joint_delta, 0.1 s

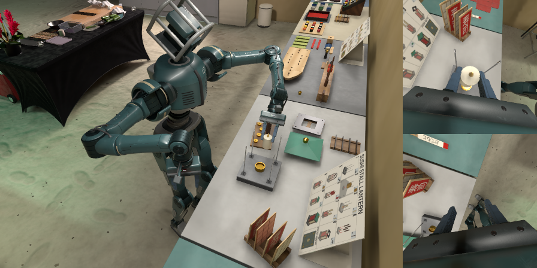R joints 116 76 -103 107 -80 100 -104, 400 -388 324, -1 0 -100, -70 -71 0, 66. L joints 93 51 -103 109 107 -37 -26, 477 77 250, 20 -67 -71, -96 -28 -1, 37. Torso joints 487. Base. Camera 843 -791 1086, -50 56 -66, 77 64 -4

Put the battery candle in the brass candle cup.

L427492487494470547460490
